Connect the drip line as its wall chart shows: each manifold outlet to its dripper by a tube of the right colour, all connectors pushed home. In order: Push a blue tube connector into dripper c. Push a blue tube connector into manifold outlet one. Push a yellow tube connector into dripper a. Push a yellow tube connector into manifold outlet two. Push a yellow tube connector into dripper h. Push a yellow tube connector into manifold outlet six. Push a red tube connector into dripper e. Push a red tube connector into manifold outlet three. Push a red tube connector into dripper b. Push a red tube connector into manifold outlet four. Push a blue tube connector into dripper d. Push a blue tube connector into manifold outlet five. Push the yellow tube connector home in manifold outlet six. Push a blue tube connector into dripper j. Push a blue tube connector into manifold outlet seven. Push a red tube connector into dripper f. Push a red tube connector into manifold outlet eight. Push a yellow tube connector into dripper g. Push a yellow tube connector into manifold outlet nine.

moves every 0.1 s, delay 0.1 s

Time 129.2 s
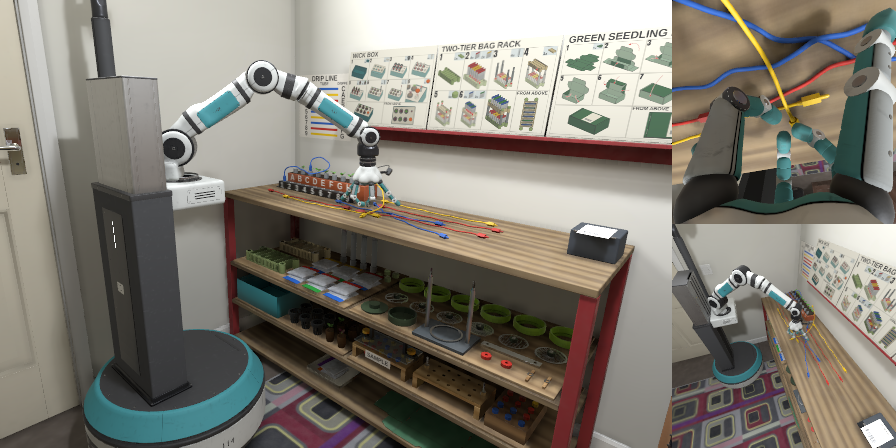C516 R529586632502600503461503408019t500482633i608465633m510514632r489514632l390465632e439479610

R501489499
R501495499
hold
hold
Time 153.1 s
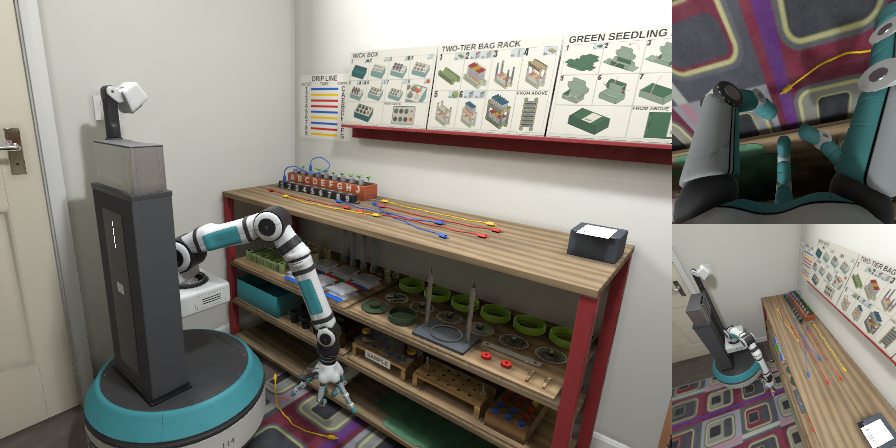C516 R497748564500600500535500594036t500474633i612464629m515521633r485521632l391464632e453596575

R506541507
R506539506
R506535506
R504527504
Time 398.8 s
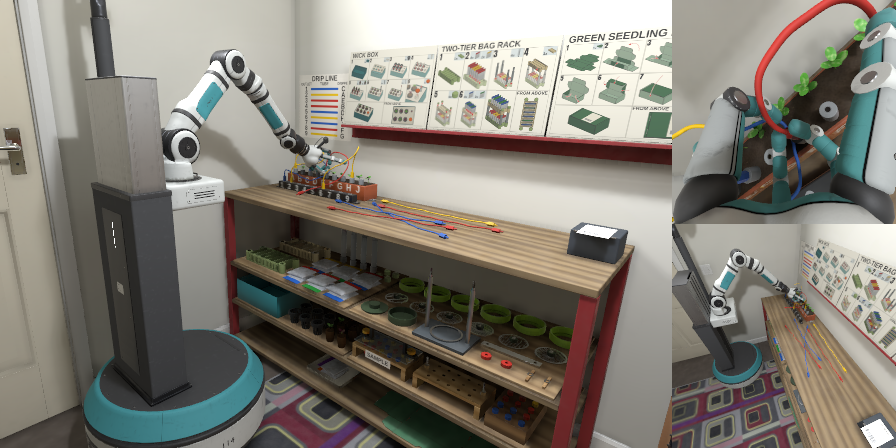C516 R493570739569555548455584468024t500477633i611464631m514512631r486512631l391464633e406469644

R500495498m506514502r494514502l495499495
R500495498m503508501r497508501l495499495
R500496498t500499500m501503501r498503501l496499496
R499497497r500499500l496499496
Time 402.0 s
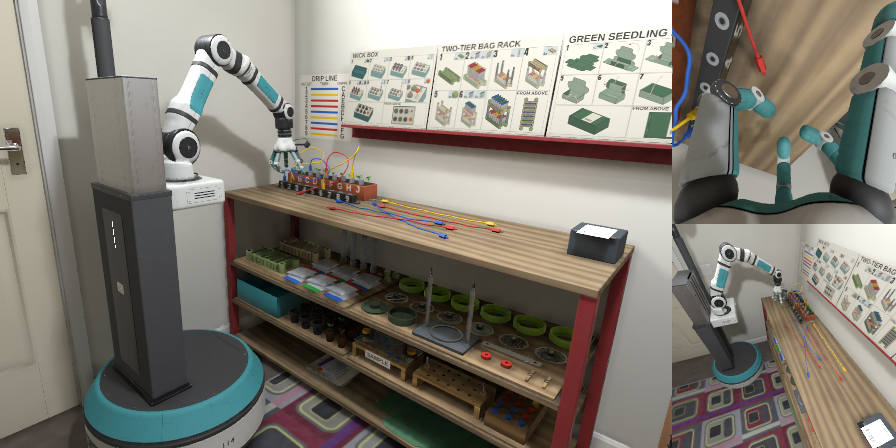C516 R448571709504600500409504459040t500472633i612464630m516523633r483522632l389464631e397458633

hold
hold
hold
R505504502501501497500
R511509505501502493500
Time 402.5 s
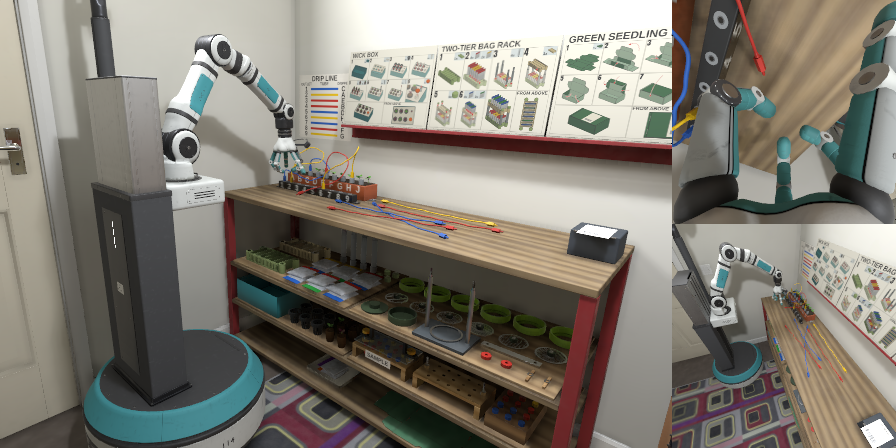C516 R448571709504600501409504459040t500472633i612464630m516523633r483522632l389464631e397458633

R519515509502503487500
R525519512503504483500
R527521514503504481500
R527521515503504481500
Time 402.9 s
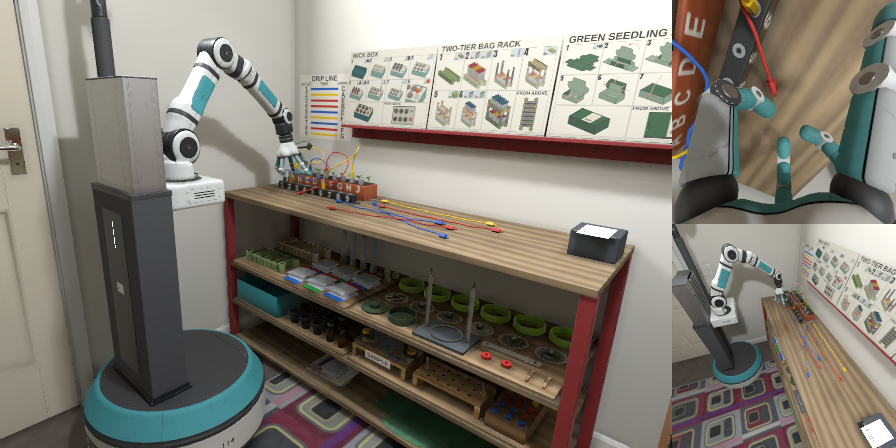C516 R456576713521598502409520463040t500472633i612464630m516523633r483522632l389464631e398461637

R520516512503503485500
R513511507502502489500
R507505503502501494500
hold
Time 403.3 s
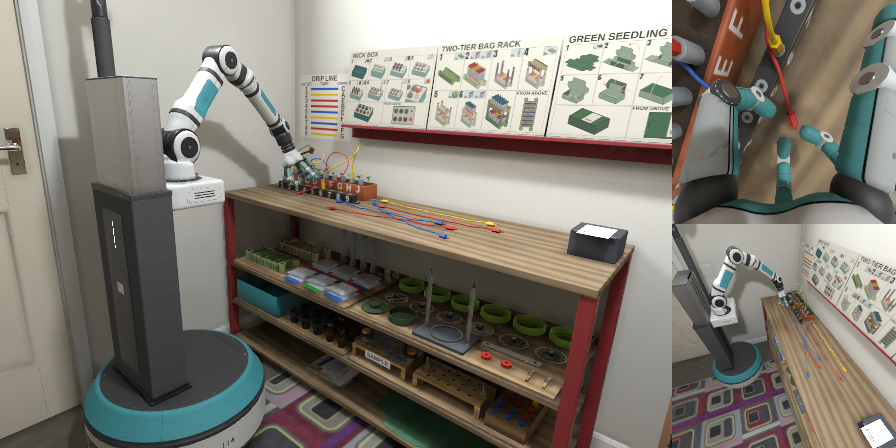C516 R466584719543590503415541468040t500472633i612464630m516523633r483522632l389464631e400466644

hold
hold
R502504498499501500500
R504509498499503500500
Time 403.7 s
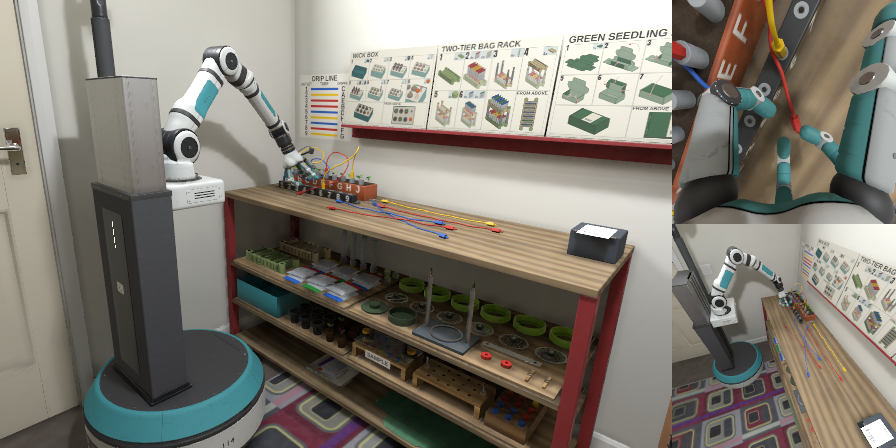C516 R466584719543590503415542469040t500472633i612464630m516523633r483522632l389464631e400466644

R506514498499504500500
R506517498499505501500
R506517498500504501500
R506514499l499498498
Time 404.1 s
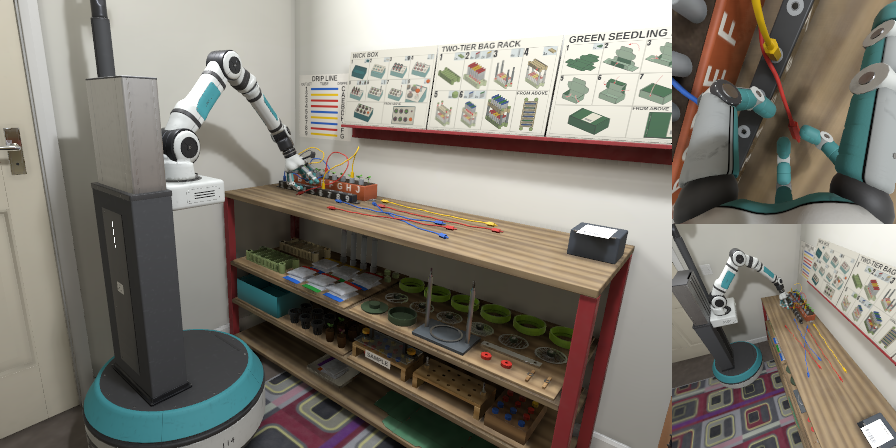C516 R468590718543590499413541473040t500472633i612464630m516523633r483522632l388466631e403470648

R505510499l499496498
R504507500
Rt500501500m499498499r501499500l498495497
Rt500504501m497495500r503496500
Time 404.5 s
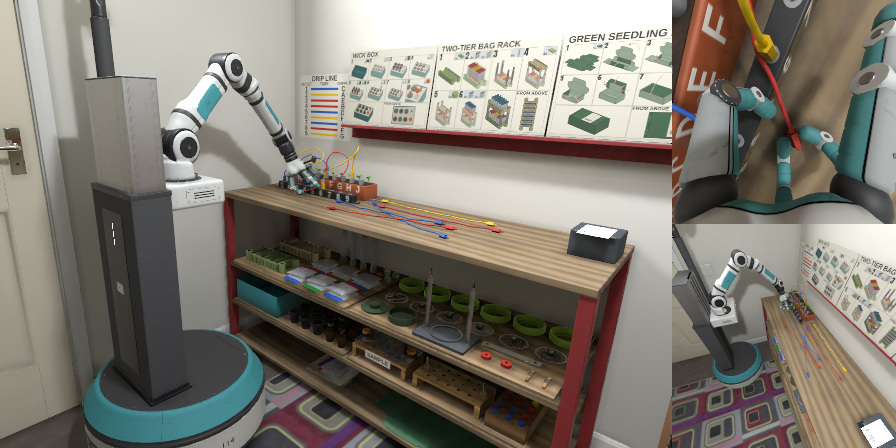C516 R469593718543590501413542473040t500472632i612464630m516523633r483522632l389468632e404471648

Rl498496497
Rt500504501m497496500r503496500
Rt500503501m500500499r503496500
Rt500503501r504496500
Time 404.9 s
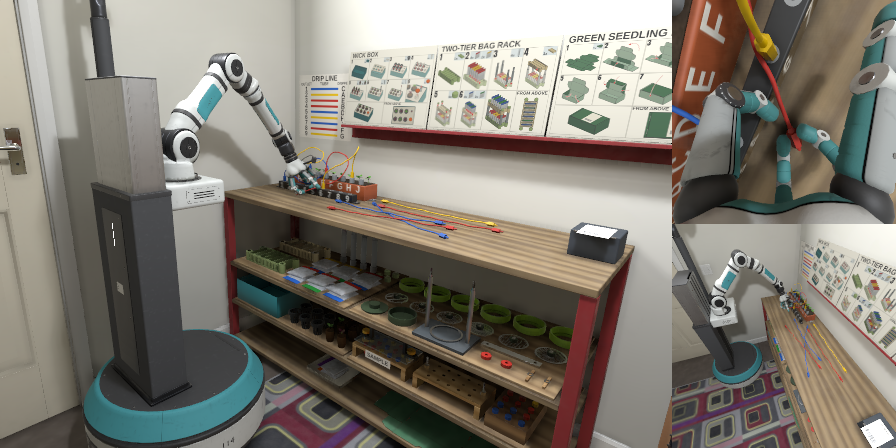C516 R469593718543590501413542473030t500478632i612464630m514518633r486518633l389468632e404471648

Rt500499500m499499499r501500499
Rt500502498i499500500m496495498r503498497l499496498
Rt500506496i497501503m493492496r505495496l502496500
Rt500509494i495502505m492490493r507492494l505497503
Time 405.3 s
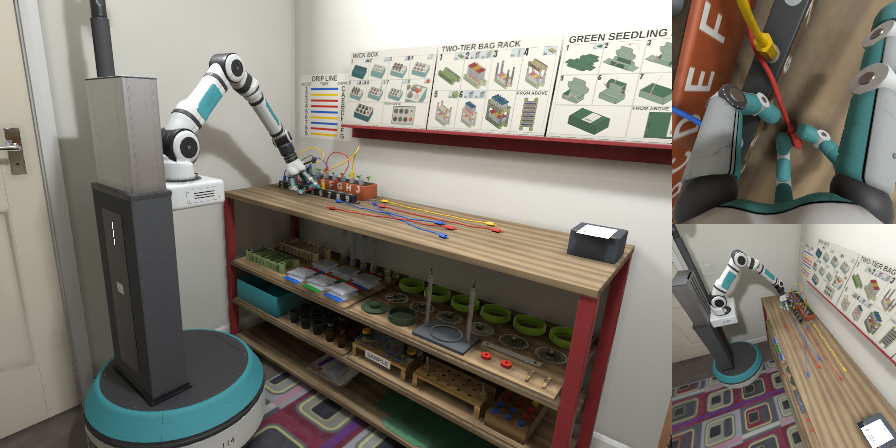C516 R469593718543590501413541472025t500480631i610464632m514516632r487516632l390468633e404471648

Rt500508495i494502505m492492494l506498504
Rt500504498i494502505r506496496l505498503
Rt500501501i495502504m493497497r506499499l504498502
Rt500493507i506498495m499504502r500505504l490494491
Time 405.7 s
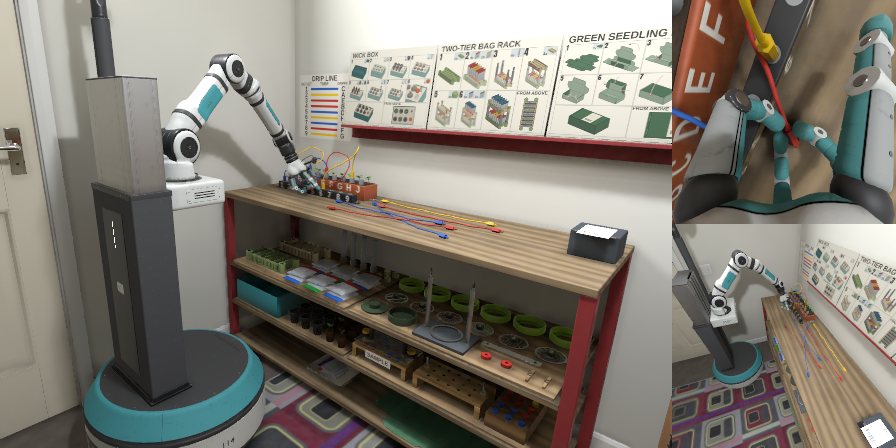C516 R469594718543590500413541473014t500488627i604466637m513511631r488509629l398469639e404471649

Rt500491507i507498494m498504502r500507504l487493488
Rt500491507m498504502r500507504l487493487
R501500500500501500500t500493505i505498495m496503500r502506502l487493487
R501499501r503504501l488493487
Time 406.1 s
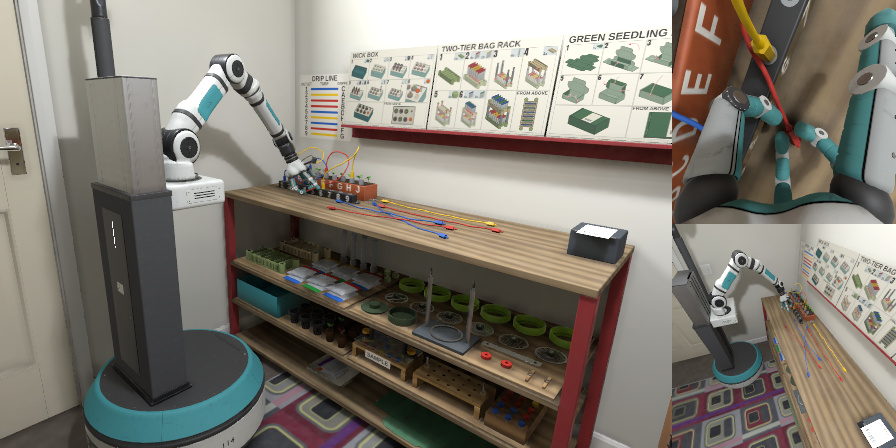C516 R469594718543590499413541473023t500482632i609465633m513515634r487515633l394467635e404471649

R501498501i503499497m496501499l490493488
R500493502r504502500l490493489
R498487502m495499498l490493488
R496479501t500501499r504500499l490492488
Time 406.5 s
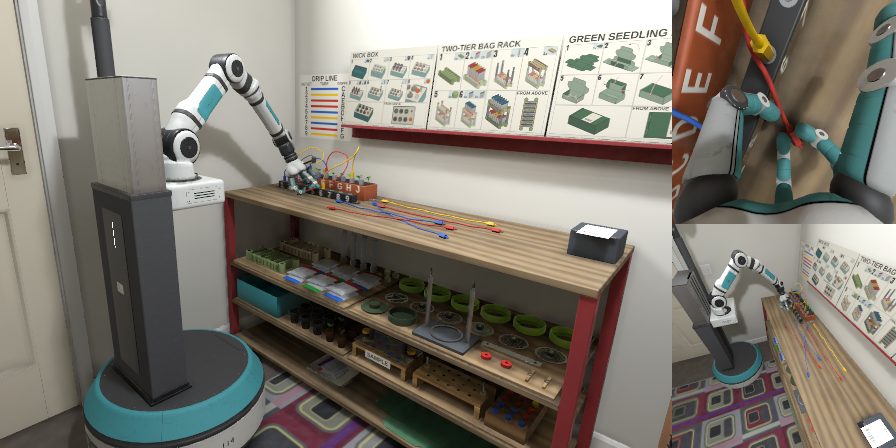C516 R469592718543590498413541473028t500477636i612463629m513517635r487518634l390466633e403470648

R494474501t500504498m494498497r505500499l491492488
R492472501t500504497m494498496r505499498l492493489
R492473500m494497496l494495491
R494479499m493497496r505498498l499501499
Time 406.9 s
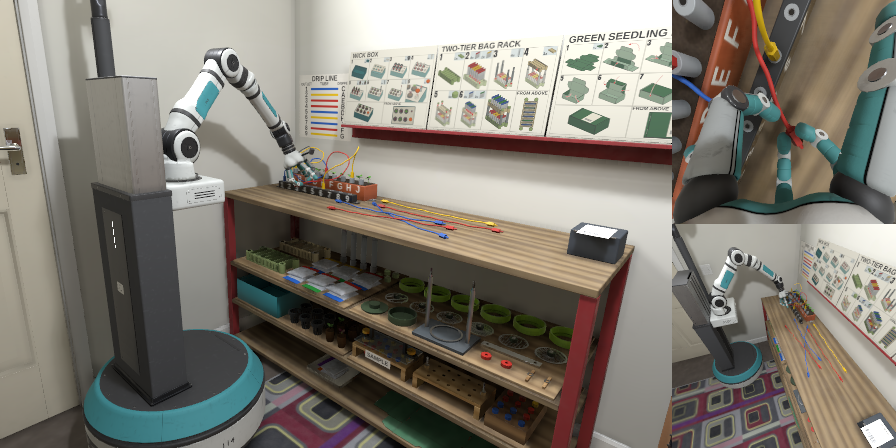C516 R466581718543590499413541474026t500480633i613463629m513517634r487517634l385459625e399465643

R496487499m493497495r506498497l502504503
R498494498m493496495l502504503
Rr506498497
Rm492496495
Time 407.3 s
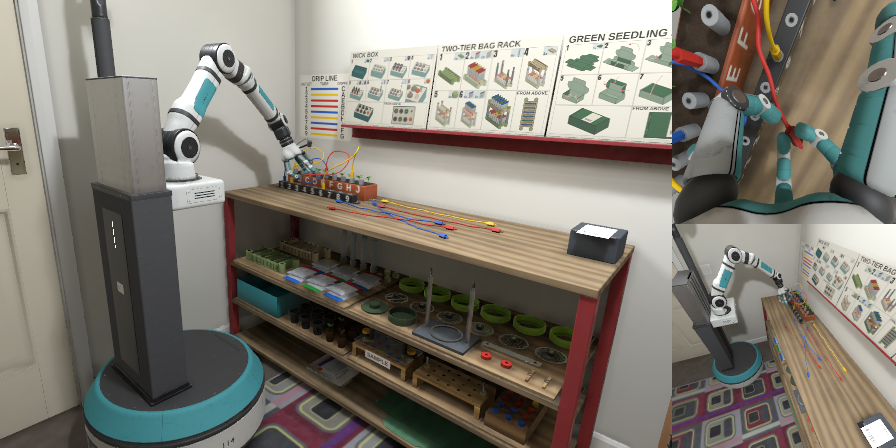C516 R464576718543590499413541474024t500481633i613463629m513516634r488516633l389464631e398463642

hold
R499500499m491496495r507498498
R496496498501498497500t500501499r507498497
R492490496502495493500m491496494
R483483492504491488500r508499497
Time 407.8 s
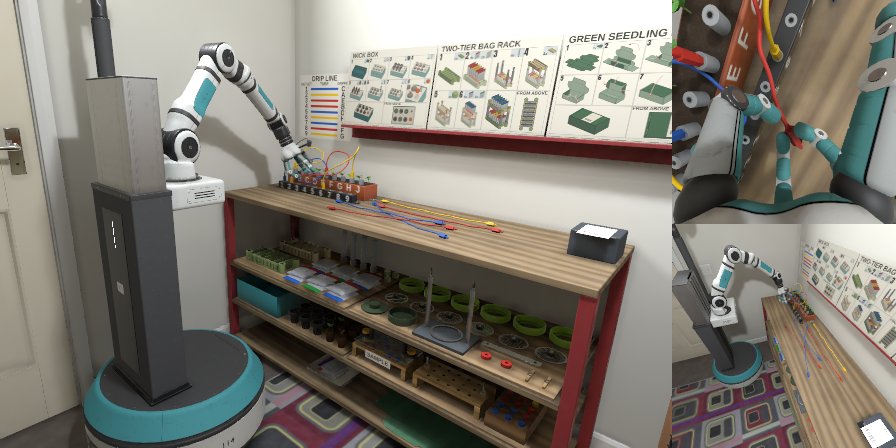C516 R463575718545589500414544473023t500481633i613463629m512515634r488515633l390464632e395461640

R475480490506487484500t500501500r508499497
R470481493507483483500m490497494
R470485499507482484500
R479490510508483486500r509499497
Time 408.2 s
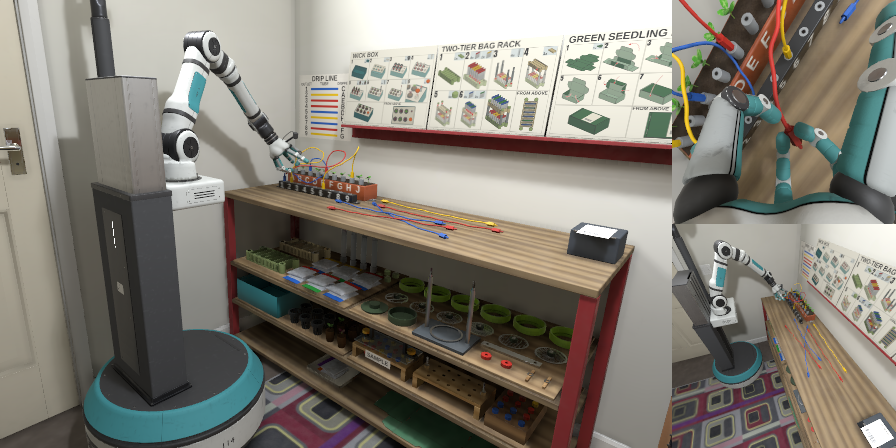C516 R452566716563576519434564461023t500481633i613463629m512515633r488515633l390464632e384453628

R491494522509484487500m490497493
R504499532509486488500m489497493
R515504539510488488500
R523511540510489489500r510499497
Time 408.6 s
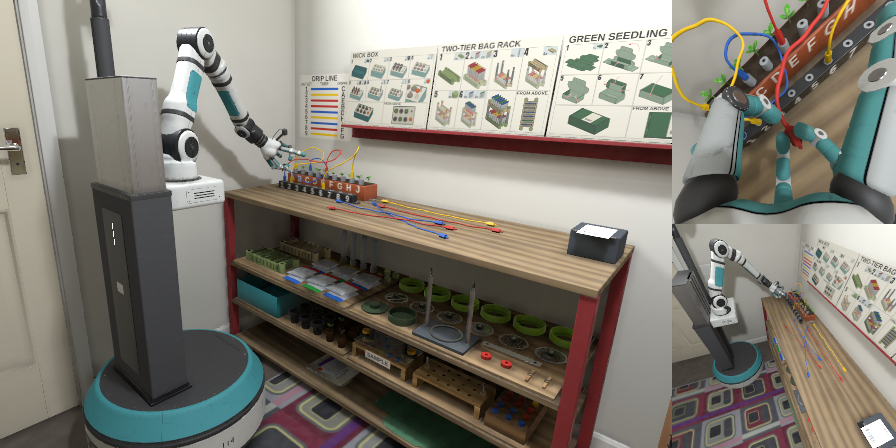C516 R450564728569559542457580457022t500482633i613463629m512515633r488515633l390464632e386456633

R526516537509490490500
R524519529508492492500m488497493
R519520520506493495500
R514516512504496497500m488497492r510500496
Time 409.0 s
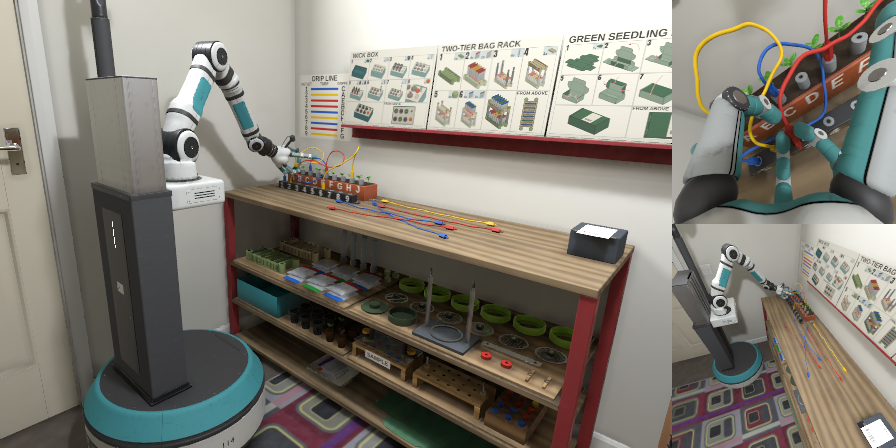C516 R460571744569545557474589462022t500482633i613463629m512515633r488514633l390464632e394465646

R509510506
R505506501m487497492r511500496
hold
Rt500499500
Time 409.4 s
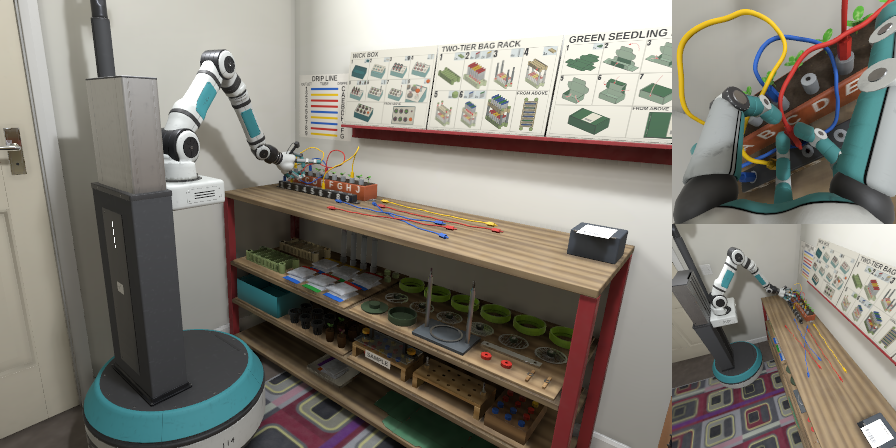C516 R463575746569542559476590464022t500482633i613463629m512515633r488514632l390464632e396468649

Rr511501497
Rm486497492
R501503498501500500500r512501497
R501508497502501501500
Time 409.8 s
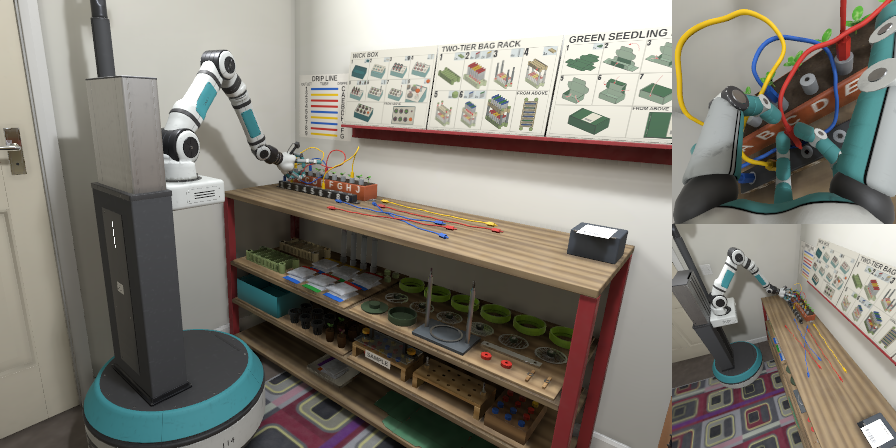C516 R463575746569542559476590464022t500481632i613463629m512515633r488515633l390464632e396468649

R501511497502501502500
R500511497502501502500m486497491r512501496
R500509497502501501500m485497491
R500507498
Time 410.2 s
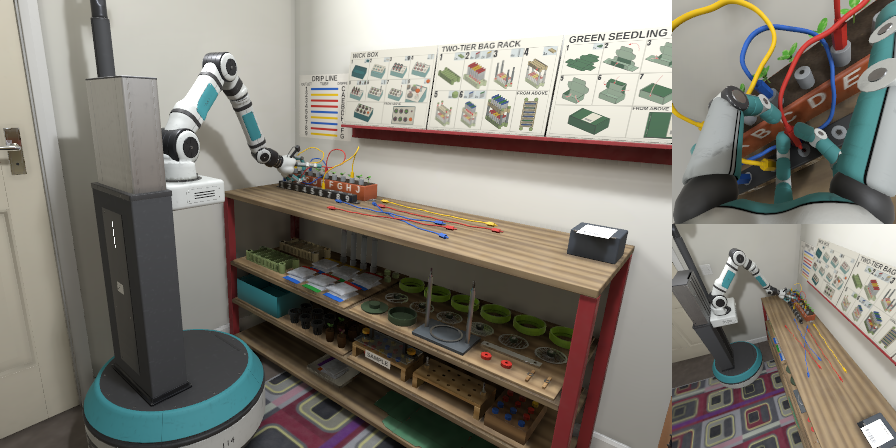C516 R464579746569542559473591467022t500481632i613463629m512515633r488515633l390464632e397470651

R501505498r513501496
R501504498
Rr513502496
Rt500501500m484497491
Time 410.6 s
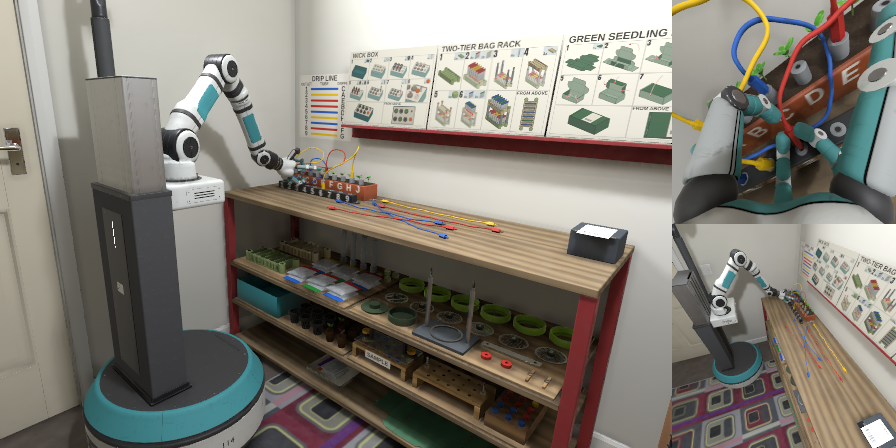C516 R464580746569542560473591468022t500481633i613463629m512515633r488514632l390464632e398471652

hold
Rr513503496
R500503498
R499503498499500501500
R498503497497500503500r514503497
R497503496496499503500m483497490
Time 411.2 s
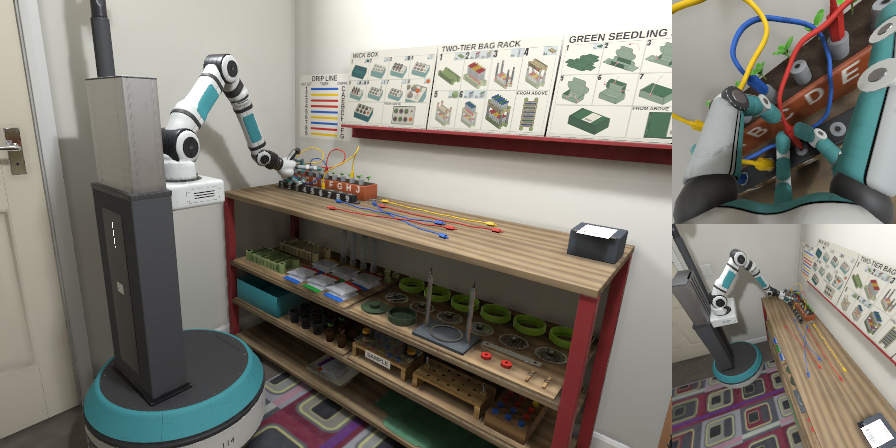C516 R464580746568543559472590467022t500481633i613463629m512515633r488514632l390464632e397470651

R497502495495499504500r514503496
R497502495495500504500
R496503495495500504500m483498490
R495503495495499505500r515503496
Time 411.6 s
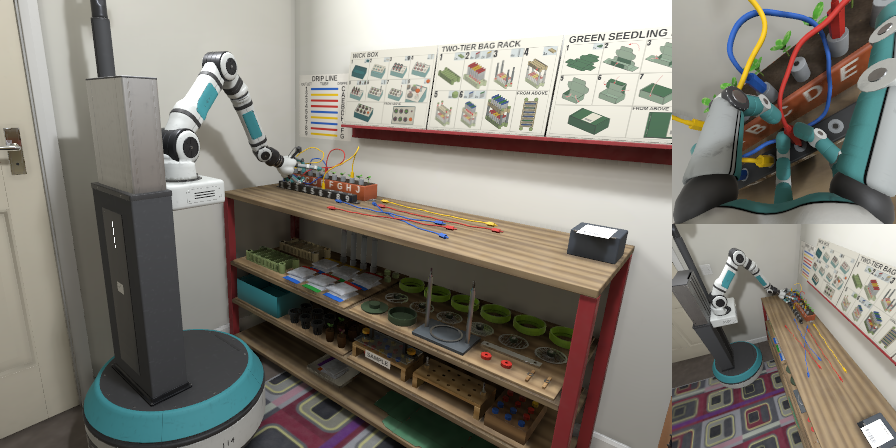C516 R463580745566550557468587462022t500481632i613463629m512515633r488515633l390464632e397469650

R495504494495499505500r515503495
R496505494495499505500m482498489
R495506494495499505500
R495506493495500505500m482499489r516504495
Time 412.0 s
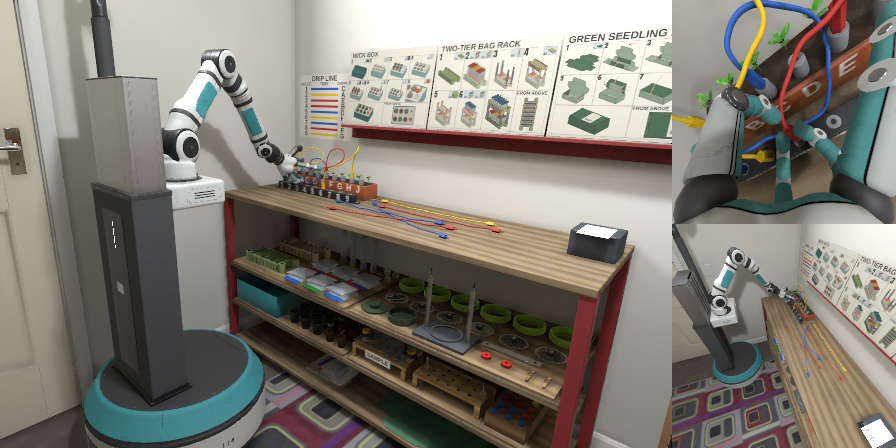C516 R462580745562557554463582456021t500482632i613463629m512514633r488515633l390464632e396467648

R495507493495500505500
R495508495496499504500t500499502r516504494
R496509497m481500489
R498510497t500498503m481501489
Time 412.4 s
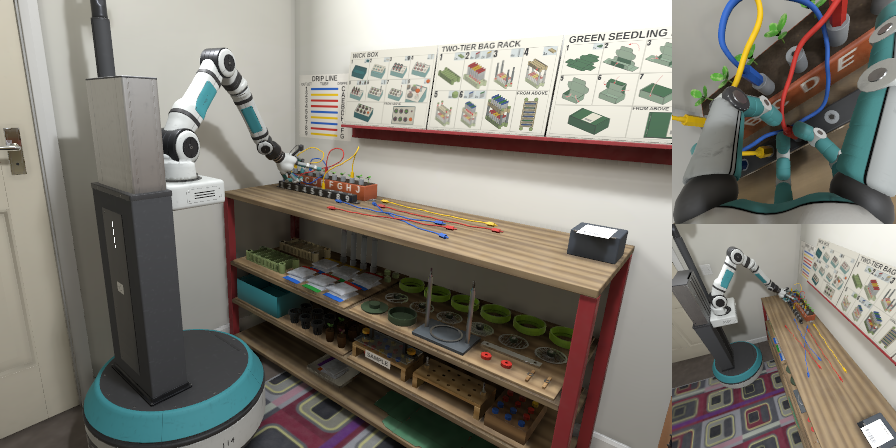C516 R461581744559562551460578452020t500483631i613463629m512513633r488515633l390464632e396467647

R500510497t500498504r517503494
R501508496m481502490r517503494
R502508495m481503491
R501507495t500500499m481504492r518504495
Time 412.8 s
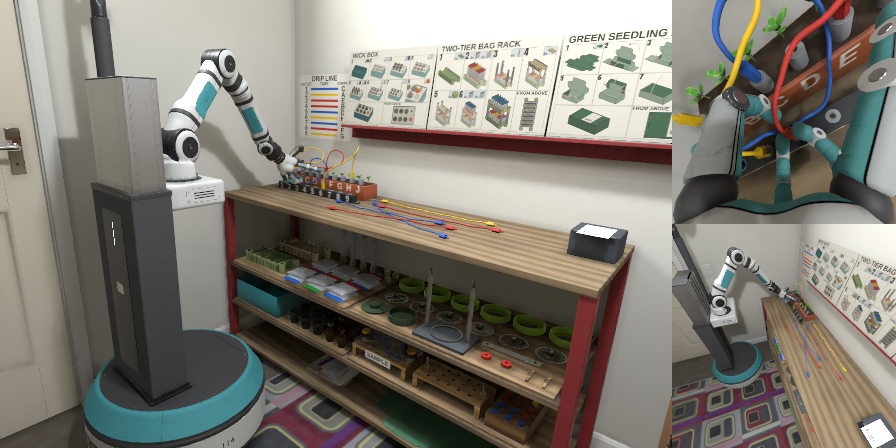C516 R461582745558563551459577451021t500481634i613463629m511512630r487514631l390464632e397467648

R500506496m481505493
R499506497r519505496
Rm480506494r520505496l496499496
Rt500500499m480507494
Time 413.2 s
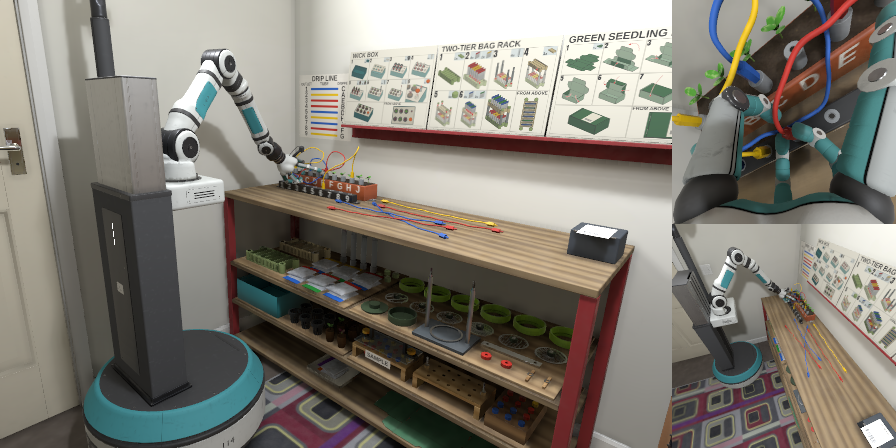C516 R461582744558563551459577451020t500481633i613463629m511512630r487514631l390464632e397467648

Rm480507495r520505496l498499498
Rm480508495r521505496l498499498
Rt500499500m480509495r520506496l497499497
R500506497t500496500m482513495r518510496
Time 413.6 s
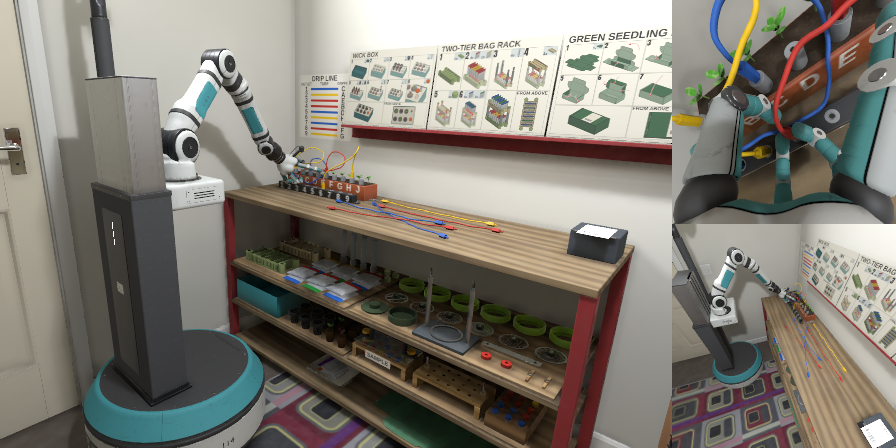C516 R461582744558563551459577451021t500481632i613463629m512513631r488514632l389464631e397467648

R500504496t500493500m485517495r515514496
R500503496t500490500m487521496r512518496
R499502496t500491500m489520496r510518497l498499498
R499503496m490517497r509515498
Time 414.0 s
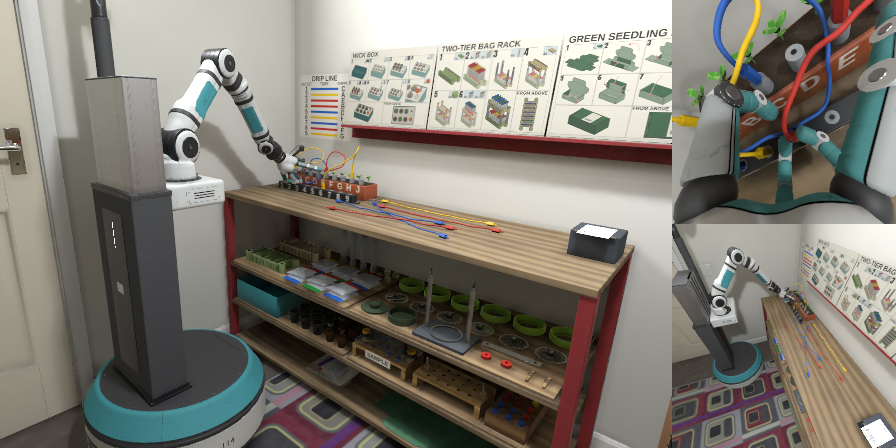C516 R462581745558563551459577451038t500472632i613463629m513524631r487523631l388464630e397467647

R498504495t500498500m489515496r510513498
Rm491511497r508511499
R496505494m491508498r508509500
R496505494m491506498r507508500
